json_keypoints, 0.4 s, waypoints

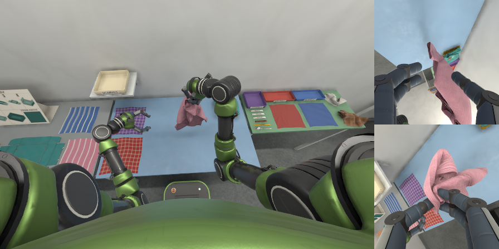R 508 -34 1282, 37 22 -90, -48 -78 -39, 0, tips 0 -7 142, 12 9 145, -12 8 145. L 483 210 1112, 28 -68 -68, 88 -9 46, 49, tips 0 34 146, 12 -33 147, -12 -33 147. Base. Camera 98 -2 1774, 48 -2 -88, -4 -100 0
{"right": {"points": [463.2, -60.1, 1390.7, 512.8, -26.2, 1286.4, 503.1, -41.9, 1278.6], "thumb": [0.0, -7.3, 142.2], "index": [11.5, 8.6, 144.8], "middle": [-11.5, 8.0, 144.6]}, "left": {"points": [449.0, 291.0, 1193.3, 513.7, 206.8, 1127.5, 452.6, 212.9, 1095.9], "thumb": [0.0, 33.6, 145.6], "index": [11.5, -32.5, 146.7], "middle": [-11.5, -32.6, 146.6]}, "base": [0.0, 0.0, 0.000]}

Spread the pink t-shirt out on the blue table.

{"right": {"points": [443.8, -46.0, 1362.9, 494.0, -12.2, 1258.8, 483.4, -27.2, 1250.8], "thumb": [0.0, 6.6, 135.2], "index": [11.5, -3.3, 139.5], "middle": [-11.5, -3.0, 139.5]}, "left": {"points": [445.5, 287.9, 1181.2, 507.8, 205.6, 1111.1, 447.7, 214.7, 1080.2], "thumb": [0.0, 33.0, 145.7], "index": [11.5, -31.5, 146.7], "middle": [-11.5, -32.1, 146.7]}, "base": [0.1, -0.2, 0.000]}
